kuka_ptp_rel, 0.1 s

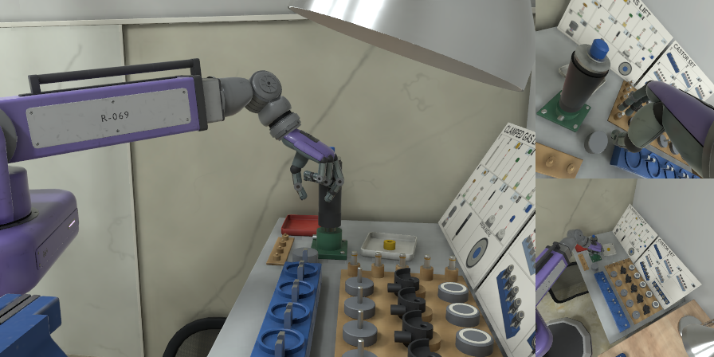R joints -25 95 19 -28 -70 50, 609 185 146, 0 -1 -100, 93 -36 0, 36, tips 15 20 122, 24 71 123, 6 71 123, -9 31 78, -18 32 70. Torso joints 610. Camera 409 -803 392, 10 97 -21, 99 -10 -1

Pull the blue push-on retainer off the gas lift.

PTP_REL {A1 0.44, A2 1.47, A3 5.4, A4 1.97, A5 0.37, A6 -4.46}
GRIP(30.7)
SET_thumb({thumb_x 0.5, thumb_y 3.0, thumb_z -0.4})
SET_index({index_x 0.0, index_y -1.3, index_z -0.5})
SET_middle({middle_x 0.0, middle_y -1.7, middle_z -0.2})
